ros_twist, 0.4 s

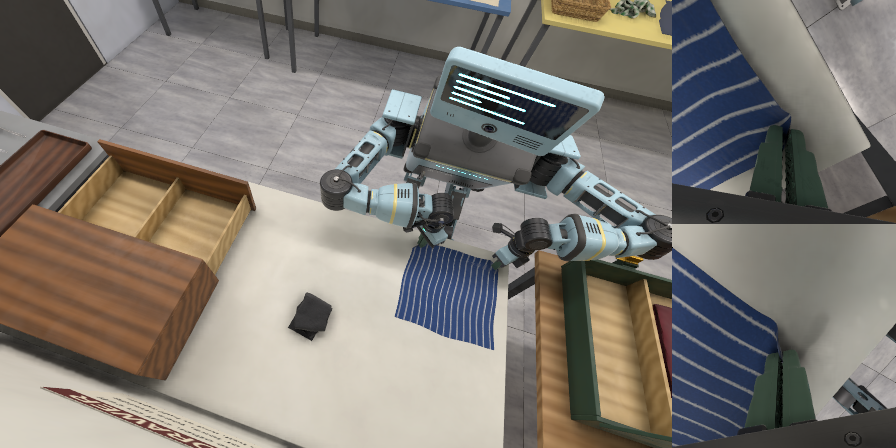R 376 -48 13, 1 2 -100, -72 -70 -3, 2. L 373 210 13, 3 -3 -100, -70 71 -4, 5. Base. Camera 953 -218 969, -49 -12 -86, -31 95 5

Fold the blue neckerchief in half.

right_twist: {linear: {x: 0.007, y: 0.000, z: 0.018}, angular: {x: 0.00, y: 0.00, z: -0.03}}
right_gripper: {position: 0.000}
left_twist: {linear: {x: 0.006, y: 0.000, z: 0.018}, angular: {x: 0.01, y: 0.01, z: 0.04}}
left_gripper: {position: 0.000}
cmd_vel: {linear: {x: 0.000, y: 0.000}, angular: {z: 0.000}}
